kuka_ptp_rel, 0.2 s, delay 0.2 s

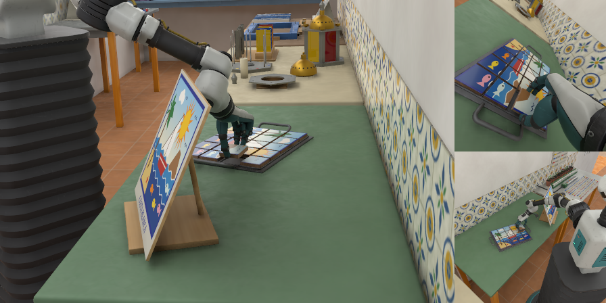R joints -23 69 58 139 -46 -91, 262 -623 844, 12 5 -99, 92 37 13, 51, tips 15 13 124, 24 79 125, 6 80 125, -10 43 56, -22 42 51. Torso joints 451. Base. Camera -714 -1850 1341, 58 75 -31, 78 -62 -4

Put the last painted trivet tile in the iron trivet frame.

PTP_REL {A1 1.45, A2 -1.01, A3 -1.28, A4 -1.44, A5 -0.81, A6 -0.23}
GRIP(36.5)
